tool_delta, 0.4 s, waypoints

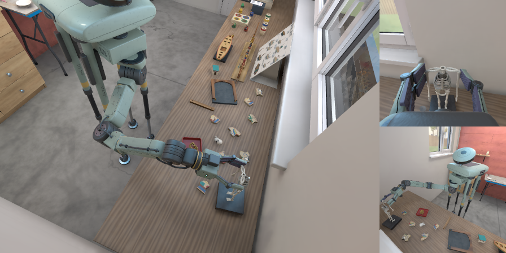R 241 659 278, 95 24 -18, -19 1 -98, 75. Base. Camera 1682, 8 81 58, 99 -10 0

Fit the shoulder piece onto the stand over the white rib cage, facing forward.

R506500525500501500494 B500500500
